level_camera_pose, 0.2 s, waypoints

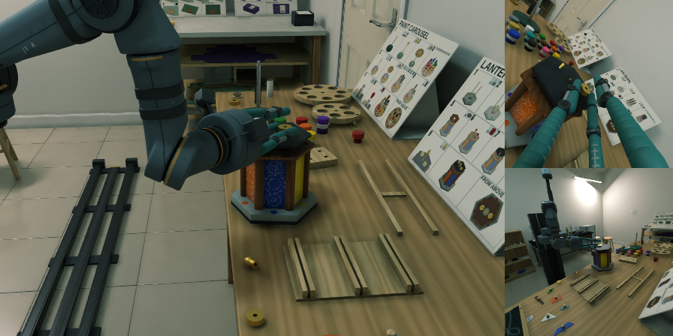R 59 339 902, 59 12 80, 6 -99 10, 30. Base. Camera 1360, 0 43 90, 100 0 0
R515585475559512580506401510030 B500500500

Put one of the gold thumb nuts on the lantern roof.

R515586475559512580506401510026
